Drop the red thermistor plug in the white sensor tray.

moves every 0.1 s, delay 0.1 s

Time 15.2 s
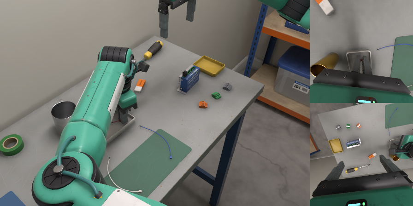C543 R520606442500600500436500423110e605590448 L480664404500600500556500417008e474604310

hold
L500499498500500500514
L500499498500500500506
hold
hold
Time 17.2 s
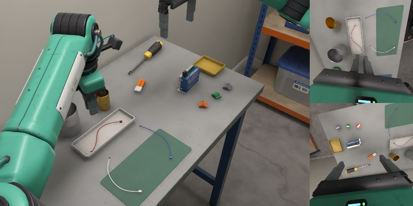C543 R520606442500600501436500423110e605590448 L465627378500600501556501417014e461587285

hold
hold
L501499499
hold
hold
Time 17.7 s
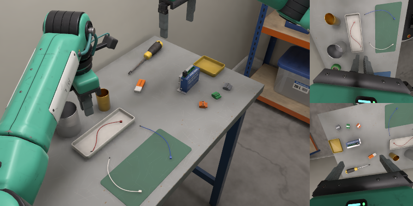C543 R520606442500600501436500423110e605590448 L464626376500600500556500417014e461587284

hold
hold
hold
hold
hold
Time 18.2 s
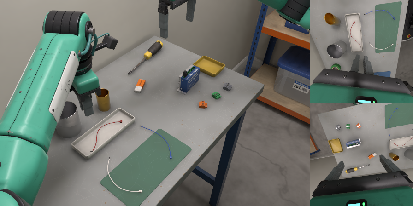C543 R520606442500600501436500423110e605590448 L464626376500600500556500417014e461587284

done
